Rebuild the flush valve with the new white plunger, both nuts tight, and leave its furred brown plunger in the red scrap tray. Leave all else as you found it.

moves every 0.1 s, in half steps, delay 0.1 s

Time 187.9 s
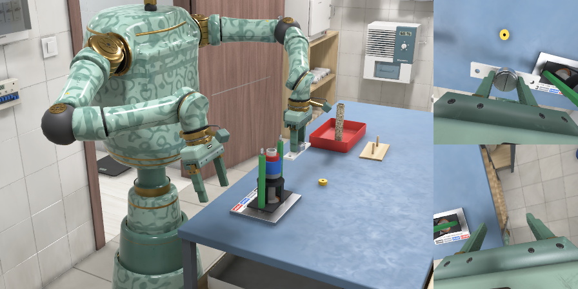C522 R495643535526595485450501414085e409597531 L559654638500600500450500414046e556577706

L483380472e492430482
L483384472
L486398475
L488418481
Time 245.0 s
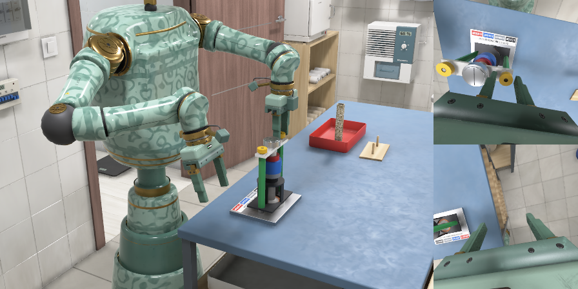C522 R495643535526595485450501414085e409597531 L542635609501600499546500589038e549591680

L500500500501388502500e504474499
L498500501501388502500
L498498501500390500500
L498498501500390500500
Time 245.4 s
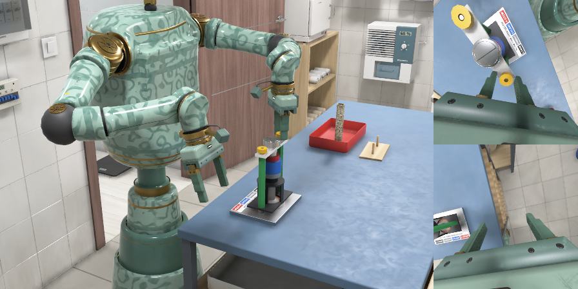C522 R495643535526595485450501414085e409597532 L543636609500600499465501594038e550585680

L499498503501388502500
L501498502501388502500
L500498500500390500500
L498498501500390500500
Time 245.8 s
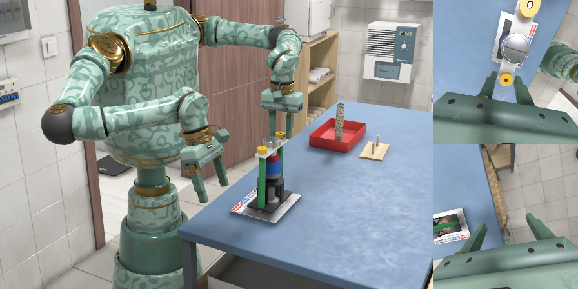C522 R495643535526595485450501414085e409597532 L543635609500600500407500537038e550577680

L498498501500388500500
L500500500500388500500
L500500500500388500500
L501498502500388500500
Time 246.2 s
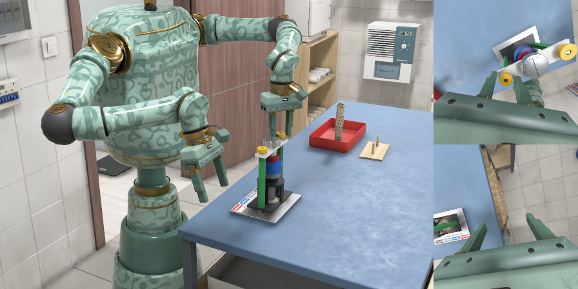C522 R495643535526595485450501414085e409597532 L542635609501600500410501456038e550570679

L499498503500390500500
L498498501498390501500
L498498501498396501500
L500498500501434502500
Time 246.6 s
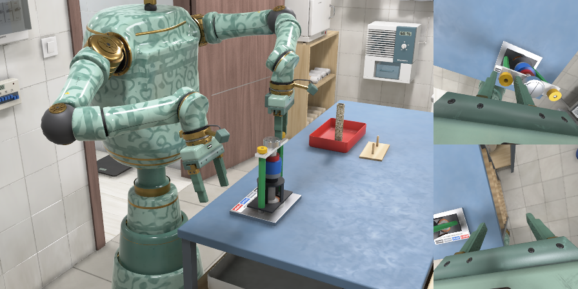C522 R495643535526595485450501414085e409597532 L542635609500600500473500404038e548563678

hold
L501500502500498500500
hold
hold
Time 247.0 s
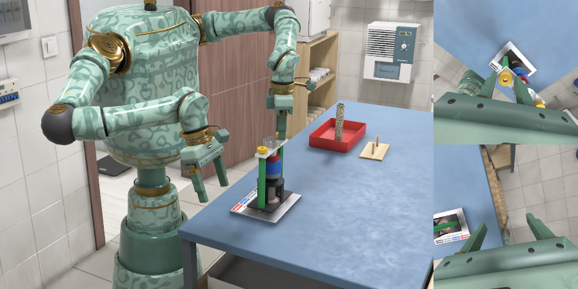C522 R495643535526595485450501414085e409597532 L542635609500600500502500400038e547560678

L498500501500550500462
L498500501500598500500
L500500500500616500500
L500498500500618500500
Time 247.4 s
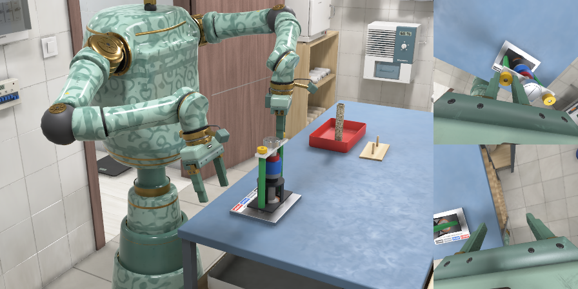C522 R495643535526595485450501414085e409597532 L542635609500600500467500406025e549564678

L500498500500620500500
L500498500497618499500
L500498500498618501500
L500498500500618500500
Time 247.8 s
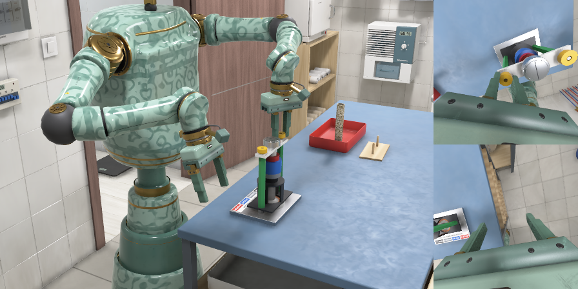C522 R495643535526595485450501414085e409597532 L542635609500600500406500466025e550571680

L500498500498618501500
L500498500498620501500
L500498500500620500500
L500498500498618501500
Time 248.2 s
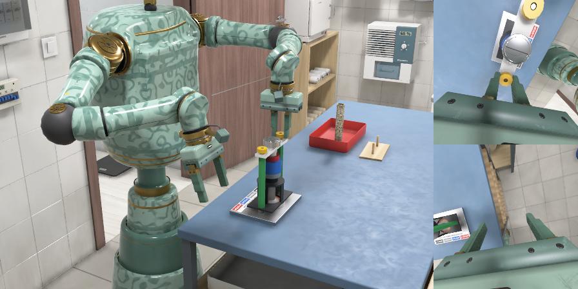C522 R495643535526595485450501414085e409597532 L542635609500600500415500552025e550579680

L500498500498618501500
L500498500500618500500
L500498500497618499500e494540500
L501498502498618501500
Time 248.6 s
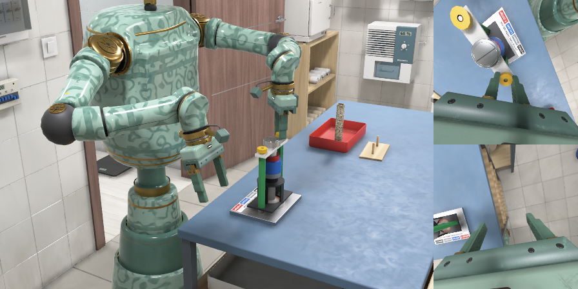C522 R495643535526595485450501414085e409597532 L542635609500600500487500599025e550586680

L501498502500620500500
L501498502497620499500
L501498502497618499500
L501498502500618500500e487534494
